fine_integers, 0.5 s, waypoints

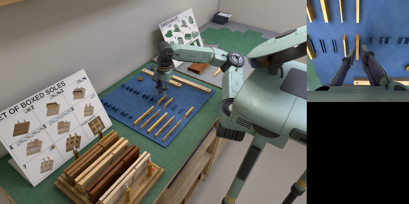R 627 -64 73, 0 0 -100, 100 2 0, 18. Base. Camera 92 779 831, 44 -63 -64, -80 -59 3
62707,-6369,7253,-22018,-22361,-12,1812,0,0,0

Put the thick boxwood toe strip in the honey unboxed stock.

62576,-6448,3832,-22043,-22379,-7,1814,3,1,0
